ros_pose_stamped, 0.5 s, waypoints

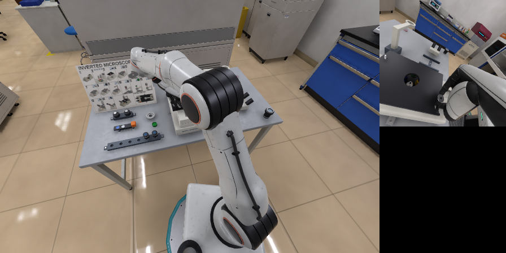R 566 267 890, 0 0 -100, 8 -100 0, 12, tips 22 42 176, 22 86 178, 9 64 91, -14 60 81, -31 59 74. Base. Camera 15 164 1434, 59 5 -80, 9 -100 0
pose: {position: {x: 0.5663, y: 0.2668, z: 0.8899}, orientation: {x: -0.999, y: -0.038, z: -0.002, w: 0.000}}
gripper: {position: 0.0117}
thumb: {thumb_x: 0.0224, thumb_y: 0.0424, thumb_z: 0.1760}
index: {index_x: 0.0225, index_y: 0.0863, index_z: 0.1777}
middle: {middle_x: 0.0095, middle_y: 0.0645, middle_z: 0.0908}
ring: {ring_x: -0.0138, ring_y: 0.0604, ring_z: 0.0813}
little: {little_x: -0.0313, little_y: 0.0591, little_z: 0.0736}
base: {forward: 0.0000, left: 0.0000, turn_left: 0.000}

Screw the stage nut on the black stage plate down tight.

pose: {position: {x: 0.5666, y: 0.2671, z: 0.8897}, orientation: {x: -0.999, y: -0.039, z: 0.001, w: -0.003}}
gripper: {position: 0.0018}
thumb: {thumb_x: 0.0040, thumb_y: 0.0494, thumb_z: 0.1761}
index: {index_x: 0.0405, index_y: 0.0798, index_z: 0.1780}
middle: {middle_x: 0.0095, middle_y: 0.0635, middle_z: 0.0964}
ring: {ring_x: -0.0138, ring_y: 0.0591, ring_z: 0.0863}
little: {little_x: -0.0308, little_y: 0.0583, little_z: 0.0776}
